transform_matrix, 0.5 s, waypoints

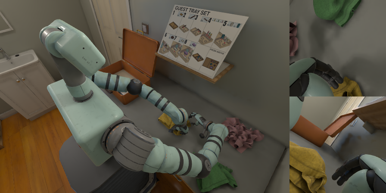R 508 -198 52, -1 53 -85, 40 78 48, 29, tips 13 18 105, 18 60 105, 3 60 105. L 385 -187 49, 0 47 -88, -47 77 42, 29, tips 12 -19 104, 18 -60 105, 4 -61 105. Base. Camera -28 -403 836, 43 55 -72, 74 -67 -7
right matrix: -0.916 0.402 -0.009 0.508 0.336 0.777 0.532 -0.198 0.220 0.484 -0.847 0.052; gripper: 0.029; thumb: 0.013 0.018 0.105; index: 0.018 0.060 0.105; middle: 0.003 0.060 0.105
left matrix: -0.880 -0.474 -0.005 0.385 -0.419 0.774 0.475 -0.187 -0.221 0.420 -0.880 0.049; gripper: 0.029; thumb: 0.012 -0.019 0.104; index: 0.018 -0.060 0.105; middle: 0.004 -0.061 0.105
base: 0.000 0.000 0.000

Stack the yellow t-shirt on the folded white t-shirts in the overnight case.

right matrix: -0.916 0.401 -0.010 0.509 0.335 0.778 0.531 -0.203 0.221 0.483 -0.847 0.054; gripper: 0.030; thumb: 0.013 0.019 0.105; index: 0.018 0.061 0.105; middle: 0.003 0.061 0.105
left matrix: -0.880 -0.475 -0.002 0.385 -0.419 0.774 0.474 -0.187 -0.224 0.418 -0.880 0.049; thumb: 0.013 -0.019 0.104
